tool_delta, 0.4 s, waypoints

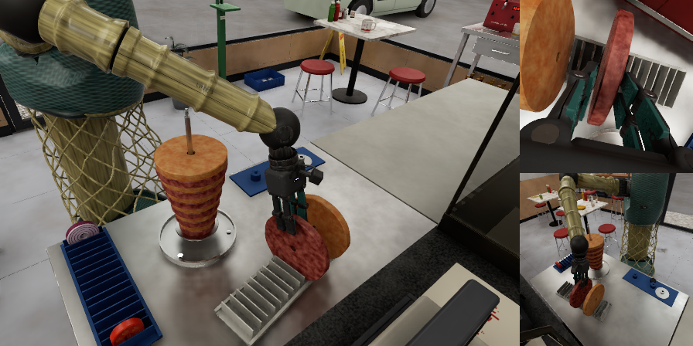R 102 566 564, 20 96 -18, -68 0 -74, 32. Camera 744, 3 60 80, 100 -5 0

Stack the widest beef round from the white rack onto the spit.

R500499510500500500500
